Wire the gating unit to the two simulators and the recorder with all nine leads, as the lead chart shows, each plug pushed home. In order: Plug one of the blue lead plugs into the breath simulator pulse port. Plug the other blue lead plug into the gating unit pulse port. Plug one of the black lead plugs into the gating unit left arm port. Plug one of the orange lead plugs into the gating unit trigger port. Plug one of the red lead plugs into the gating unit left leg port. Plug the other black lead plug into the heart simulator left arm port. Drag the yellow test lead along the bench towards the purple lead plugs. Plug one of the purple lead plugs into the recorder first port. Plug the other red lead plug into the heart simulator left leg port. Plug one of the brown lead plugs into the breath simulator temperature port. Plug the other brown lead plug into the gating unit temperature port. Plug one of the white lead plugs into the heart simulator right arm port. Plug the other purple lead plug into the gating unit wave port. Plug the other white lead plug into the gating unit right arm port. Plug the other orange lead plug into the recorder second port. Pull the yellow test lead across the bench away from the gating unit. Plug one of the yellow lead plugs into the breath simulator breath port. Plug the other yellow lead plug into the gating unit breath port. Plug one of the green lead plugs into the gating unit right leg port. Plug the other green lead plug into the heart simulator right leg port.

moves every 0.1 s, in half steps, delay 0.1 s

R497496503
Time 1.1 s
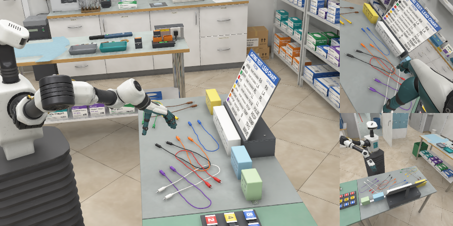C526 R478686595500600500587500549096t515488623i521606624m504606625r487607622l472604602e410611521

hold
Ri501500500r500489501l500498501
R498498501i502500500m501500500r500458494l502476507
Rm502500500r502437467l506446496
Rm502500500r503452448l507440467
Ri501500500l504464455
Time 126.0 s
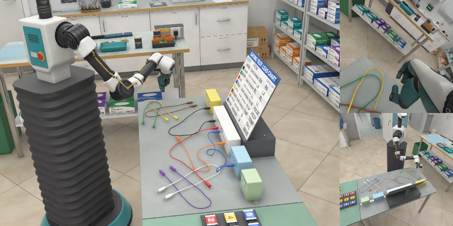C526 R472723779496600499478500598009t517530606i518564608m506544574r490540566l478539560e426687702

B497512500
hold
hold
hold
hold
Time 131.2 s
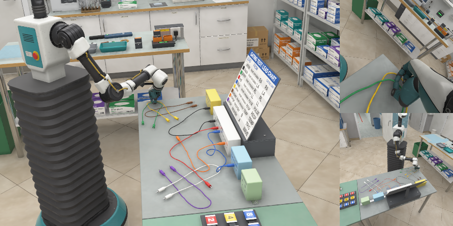C526 R462742778496600499467500594000t518539606i519551608m506545563r490543556l478542551e416691704

R500448494
R500436494500502500500
R503424492500504500500
R504406489500504500500
R504394489500504497500
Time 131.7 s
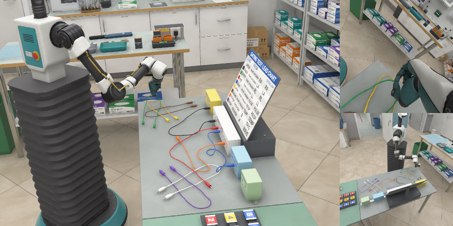C526 R463725776497600499469500595000t518539606i519551608m506545563r490543556l478542551e421687697

R504384489501504492500
R502382490501504486500
R499382490501504480500
R498382491503504476500
R496382493503504470500
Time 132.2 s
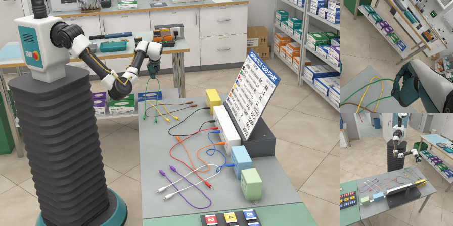C526 R465697773511599500473503596000t518539606i519551608m506545563r490543556l478542551e431678688

R498382494504504468500
R497382497504504468500
R496382498504504468500
R496384498505504469500
R496388498503504473500
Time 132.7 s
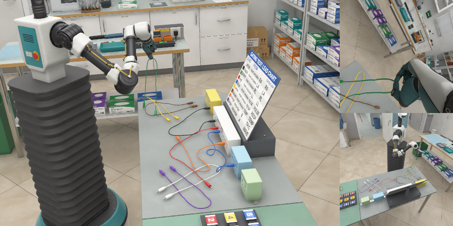C526 R465667772538592503478506597000t518539606i519551608m506545563r490543556l478542551e440669687

R497400500501504480500
R497414503504502486500
R498434504502502490500
R498454501
R497476503
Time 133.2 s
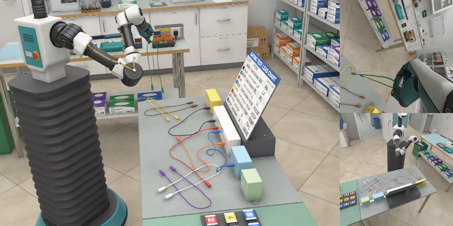C526 R466648771548587504481506598000t518539606i519551608m506545562r490543556l478542551e445665698

R497490503
hold
hold
hold
hold
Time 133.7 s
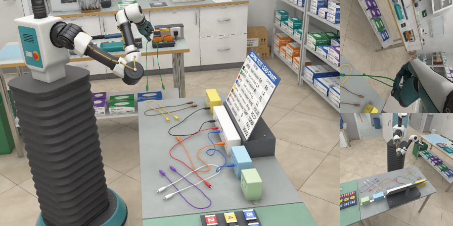C526 R466647771548587504481506598000t518539606i519551608m506545562r490543556l478542551e445665700

R495496504
hold
R495496504
hold
hold
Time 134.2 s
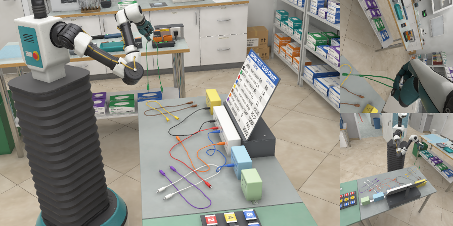C526 R466647771548587504481506598000t518539606i519551608m506545562r490543556l478542551e445665701

hold
hold
hold
hold
hold
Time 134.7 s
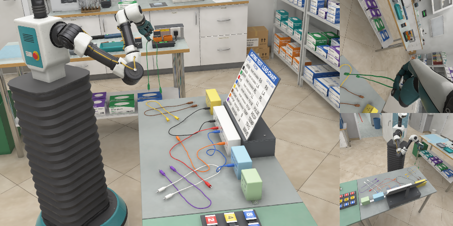C526 R466647771548587504481507598000t518539606i519551608m506545562r490543556l478542551e445665701

hold
hold
hold
hold
hold
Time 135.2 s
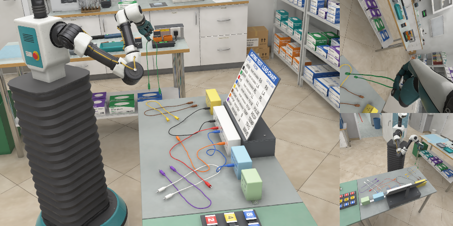C526 R466647771548587504481506598000t518539606i519551608m506545562r490543556l478542551e445665701

hold
hold
hold
hold
hold
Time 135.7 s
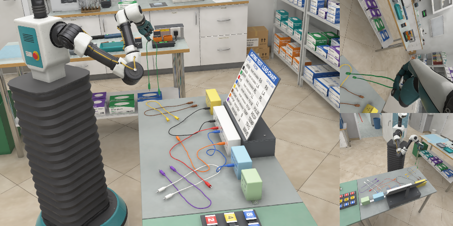C526 R466647771548587504481507598000t518539606i519551608m506545562r490543556l478542551e445665701

hold
hold
hold
hold
hold
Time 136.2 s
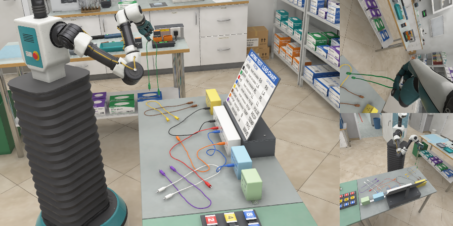C526 R466647771548587504481507598000t518539606i519551608m506545562r490543556l478542551e445665701

hold
hold
hold
hold
hold
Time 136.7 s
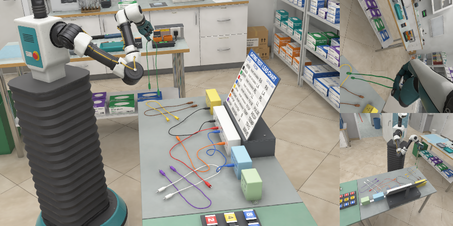C526 R466647771548587504481507598000t518539606i519551608m506545562r490543556l478542551e445665701

hold
hold
hold
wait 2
R501496504
R526496509500502500500
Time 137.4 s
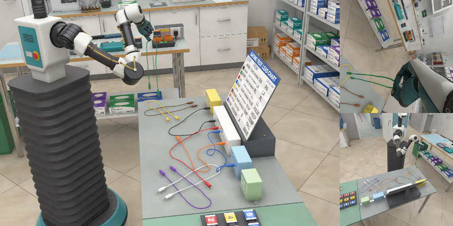C526 R466647771548587504481507598000t518539606i519551608m506545562r490543556l478542551e445665701

R553496515502504499500
R560498535502506499500
R553498555502506499500
R543498568500506500500
R540496582502508499500
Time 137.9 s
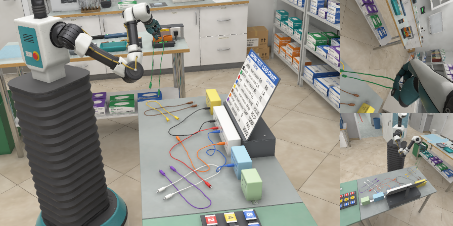C526 R478647779548588503485505599000t518539606i519551608m506545562r490543556l478542551e441669721

R536496602502512499500
R520496620503518497500
R495496632503526497500
R488496635505530496500
R508494637505530496500
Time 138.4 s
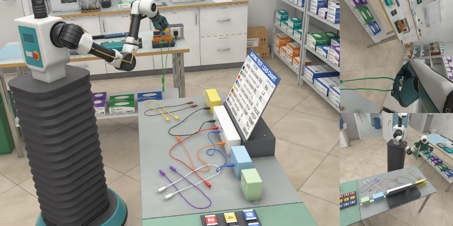C526 R484648806547588497500503600000t518539606i519551608m506545562r490543556l478542551e423663758

R531494627505522496500
R543496614505514496500
R544496605503510497500
R535496589503506497500
R524494570
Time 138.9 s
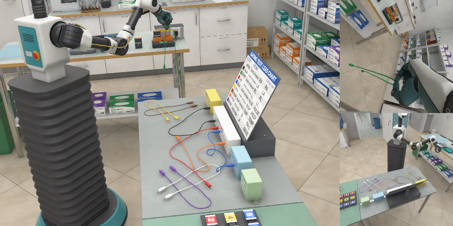C526 R493648836547588491515502599000t518539606i519551608m506545562r490543556l478542551e420644772

R510494539
hold
hold
R497496500
hold
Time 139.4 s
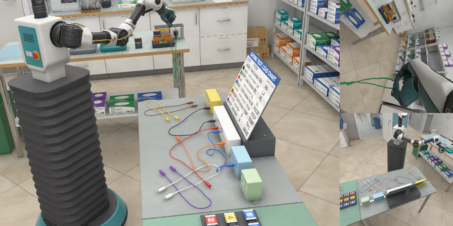C526 R495647843548587492515500599000t518539606i519551608m506545562r490543556l478542551e421639773

hold
hold
B497498501
B493496502
B488494503
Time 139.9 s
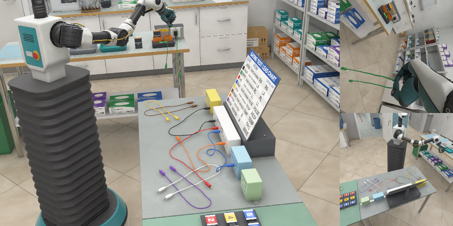C526 R495648843548587492515500599000t518539606i519551608m506545562r490543556l478542551e420639772

B484491504
B480488505
B476486507
B472484508
B468482509
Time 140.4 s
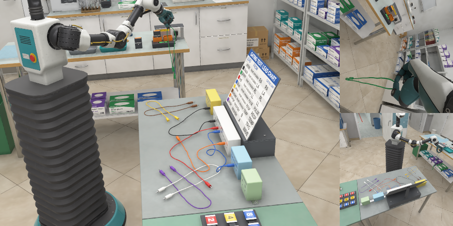C526 R492648833548587493513500599000t518539606i519551608m506545562r490543556l478542551e418639760

B465480509
B462478510
B459477511
B456475512
B454473513
